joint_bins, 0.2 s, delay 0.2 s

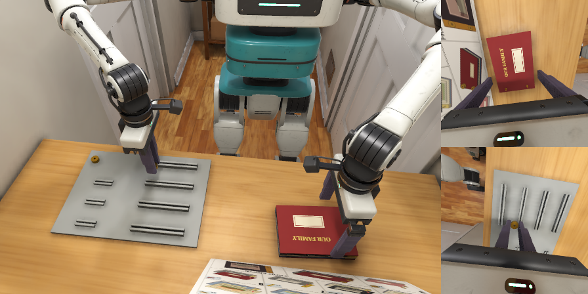R joints 105 57 -116 105 95 -75 -43, 449 -299 72, 0 -1 -100, 100 -3 0, 21. L joints 102 16 -124 65 -65 68 134, 573 135 61, 0 0 -100, -100 -4 0, 128. Torso joints 373. Base. Camera 902 -75 686, -65 -7 -76, -8 100 -2

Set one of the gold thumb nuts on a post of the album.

120 91 136 100 135 127 136 0 129 134 131 131 125 131 99 255 128 128 128 128
